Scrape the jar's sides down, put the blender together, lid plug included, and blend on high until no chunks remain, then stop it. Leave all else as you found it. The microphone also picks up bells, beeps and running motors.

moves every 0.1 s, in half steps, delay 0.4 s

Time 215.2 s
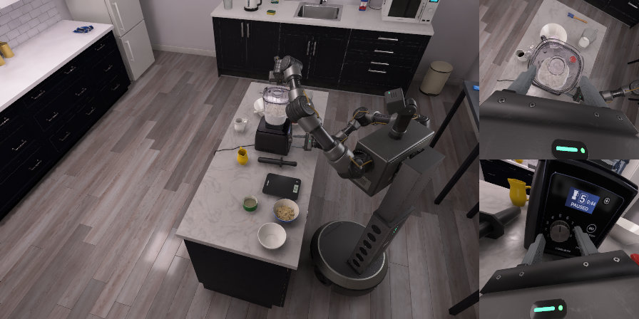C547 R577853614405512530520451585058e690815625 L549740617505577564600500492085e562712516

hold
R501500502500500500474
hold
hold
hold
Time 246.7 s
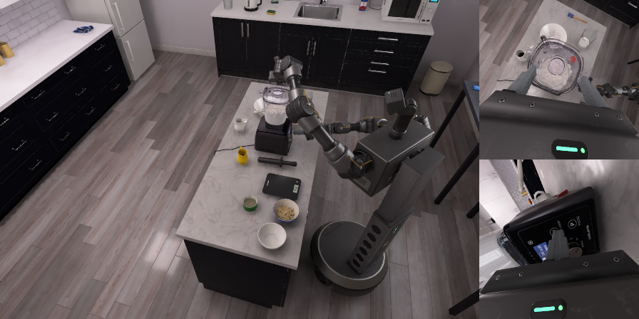C547 R582849629410534528529593478000e709832622 L549740617505577564600500492085e562712516

hold
hold
hold
hold
hold
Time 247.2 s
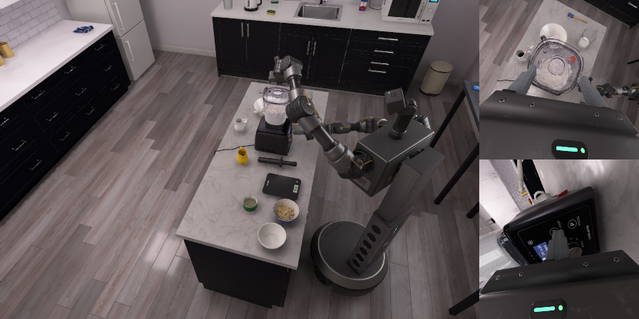C547 R582849629410534528529593478000e709832622 L549740617505577564600500492085e562712516

hold
hold
hold
hold
hold
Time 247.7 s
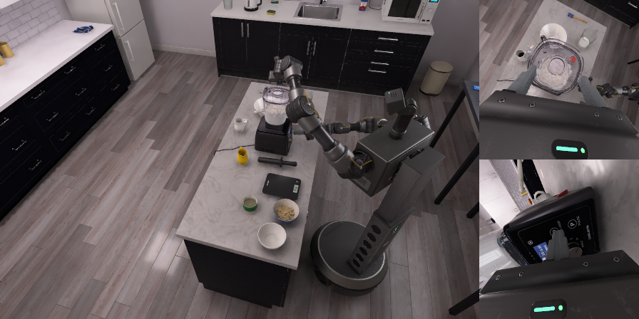C547 R582849629410534528529593478000e709832622 L549740617505577564600500492085e562712516

hold
hold
hold
hold
hold
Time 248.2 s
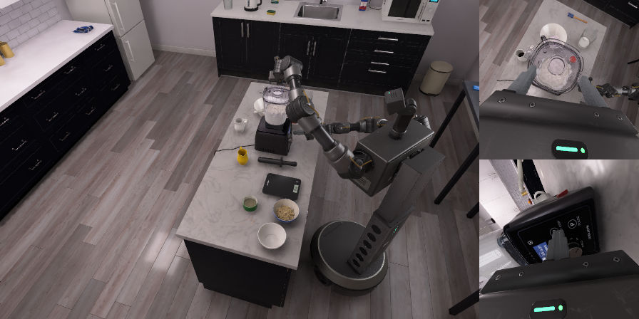C547 R582849629410534528529593478000e709832622 L549740617505577564600500492085e562712516

hold
hold
hold
hold
hold
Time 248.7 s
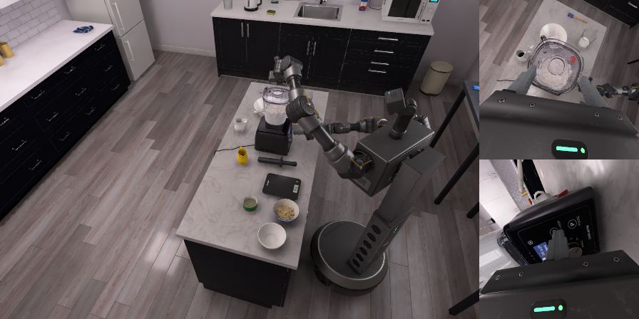C547 R582849629410534528529593478000e709832622 L549740617505577564600500492085e562712516

hold
hold
hold
hold
hold
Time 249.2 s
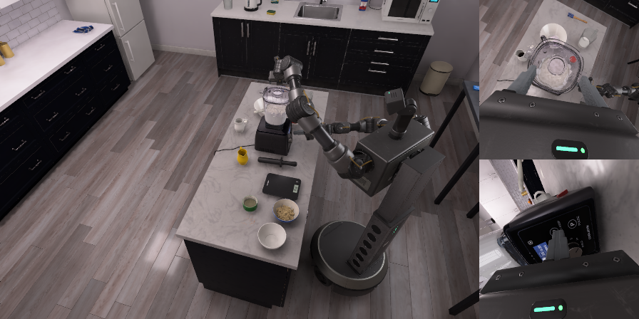C547 R582849629410534528529593478000e709832622 L549740617505577564600500492085e562712516

hold
hold
hold
hold
hold
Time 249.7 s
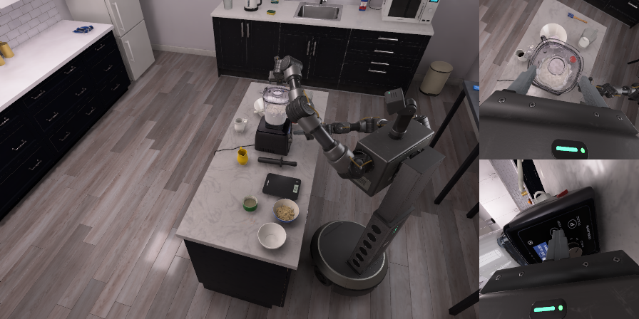C547 R582849629410534528529593478000e709832622 L549740617505577564600500492085e562712516

hold
hold
hold
hold
hold
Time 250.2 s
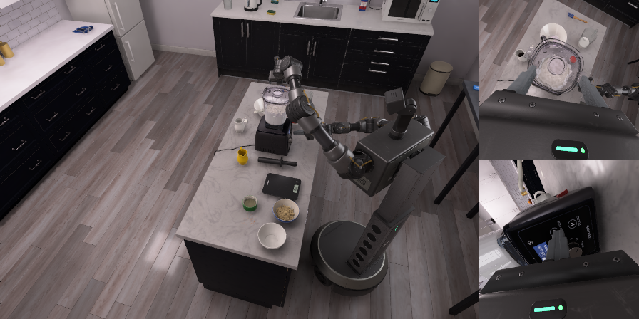C547 R582849629410534528529593478000e709832622 L549740617505577564600500492085e562712516

hold
hold
hold
hold
hold
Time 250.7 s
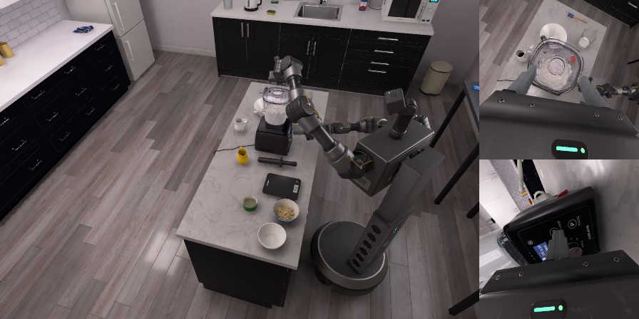C547 R582849629410534528529593478000e709832622 L549740617505577564600500492085e562712516

hold
hold
hold
hold
hold
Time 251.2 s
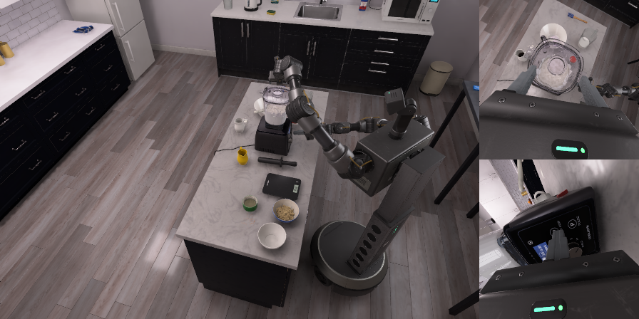C547 R582849629410534528529593478000e709832622 L549740617505577564600500492085e562712516

hold
hold
hold
hold
hold
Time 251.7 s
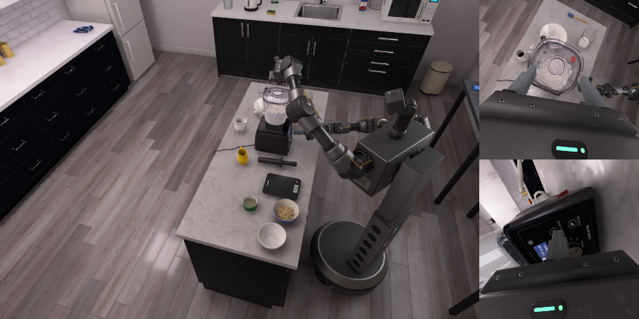C547 R582849629410534528529593478000e709832622 L549740617505577564600500492085e562712516

hold
hold
hold
hold
hold
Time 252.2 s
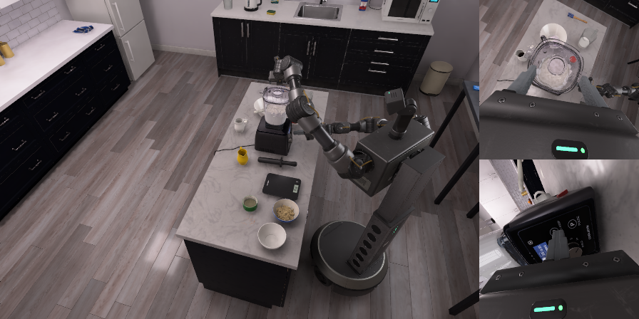C547 R582849629410534528529593478000e709832622 L549740617505577564600500492085e562712516

hold
hold
hold
hold
hold
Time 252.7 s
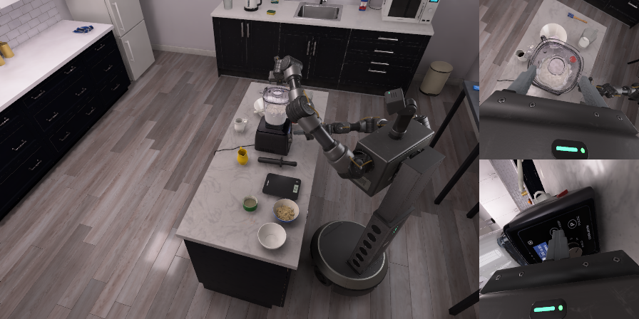C547 R582849629410534528529593478000e709832622 L549740617505577564600500492085e562712516

hold
hold
hold
hold
hold
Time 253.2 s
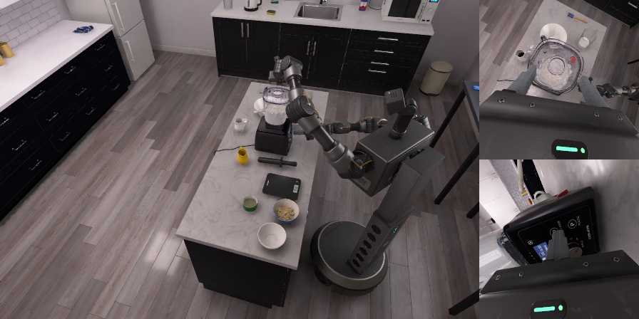C547 R582849629410534528529593478000e709832622 L549740617505577564600500492085e562712516

hold
hold
hold
hold
hold
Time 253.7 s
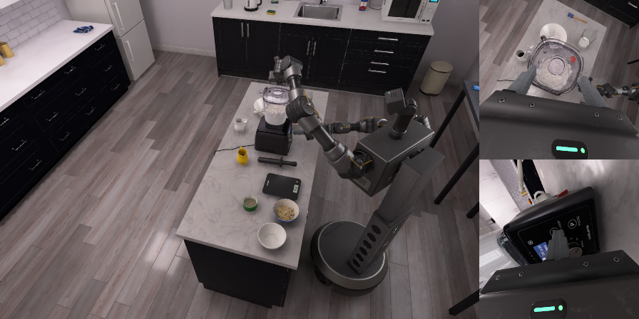C547 R582849629410534528529593478000e709832622 L549740617505577564600500492085e562712516

hold
hold
hold
hold
hold
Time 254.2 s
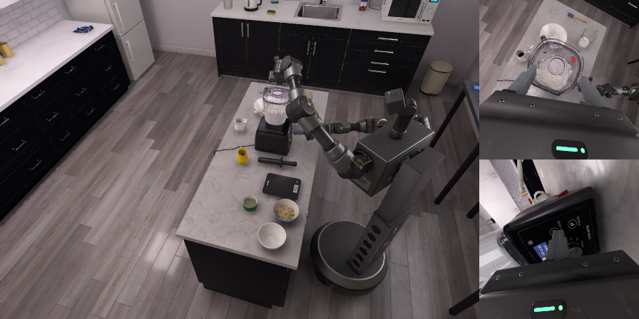C547 R582849629410534528529593478000e709832622 L549740617505577564600500492085e562712516

hold
hold
hold
hold
hold
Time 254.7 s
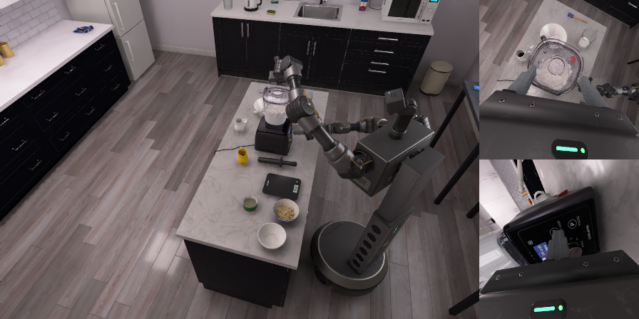C547 R582849629410534528529593478000e709832622 L549740617505577564600500492085e562712516

hold
hold
hold
hold
hold
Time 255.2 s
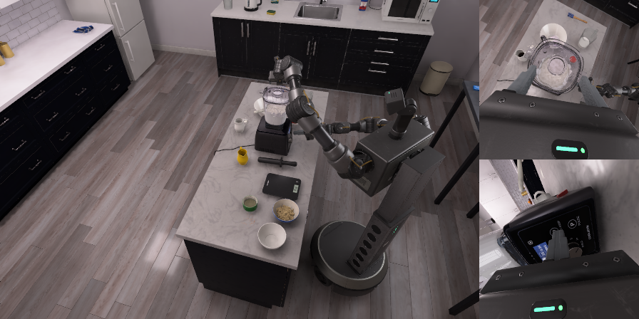C547 R582849629410534528529593478000e709832622 L549740617505577564600500492085e562712516

hold
hold
hold
hold
hold
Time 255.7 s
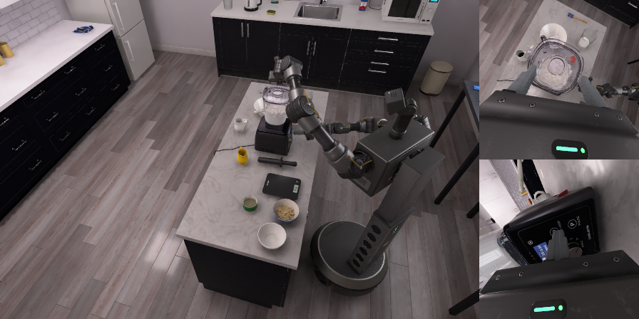C547 R582849629410534528529593478000e709832622 L549740617505577564600500492085e562712516

hold
hold
hold
hold
hold
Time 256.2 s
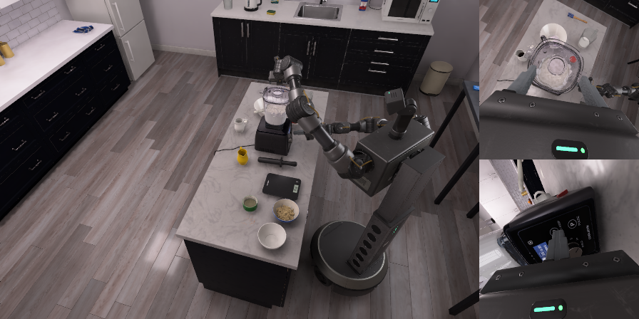C547 R582849629410534528529593478000e709832622 L549740617505577564600500492085e562712516

hold
hold
hold
hold
hold
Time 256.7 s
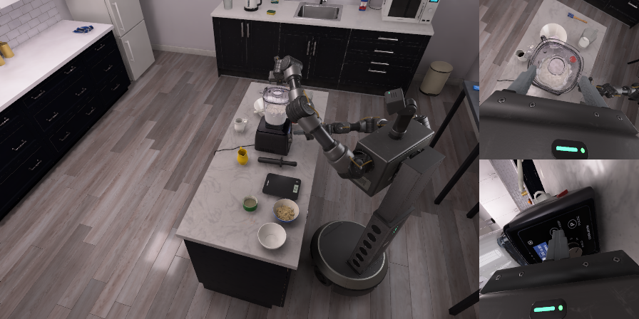C547 R582849629410534528529593478000e709832622 L549740617505577564600500492085e562712516

hold
hold
hold
hold
hold
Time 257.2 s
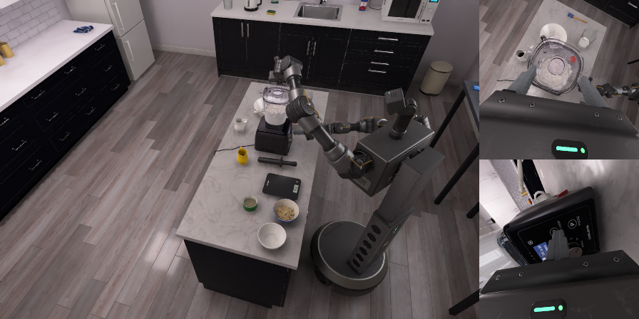C547 R582849629410534528529593478000e709832622 L549740617505577564600500492085e562712516

hold
hold
hold
hold
hold
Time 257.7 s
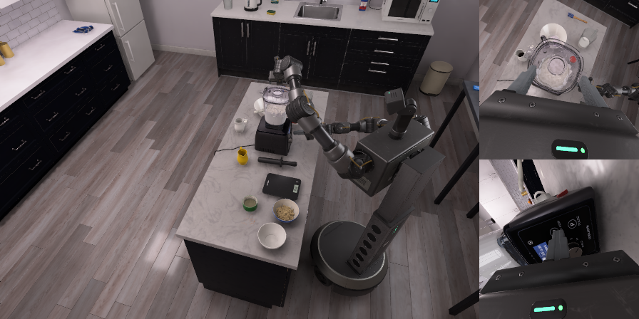C547 R582849629410534528529593478000e709832622 L549740617505577564600500492085e562712516

hold
hold
hold
hold
hold
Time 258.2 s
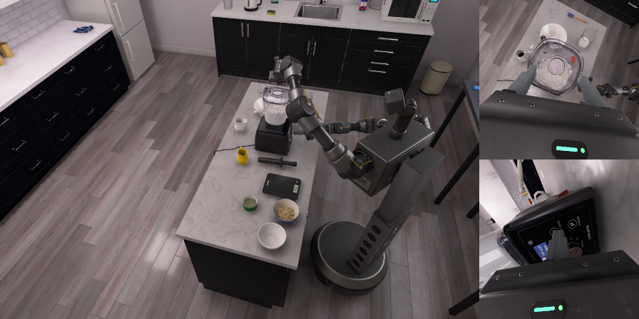C547 R582849629410534528529593478000e709832622 L549740617505577564600500492085e562712516

hold
hold
hold
hold
hold
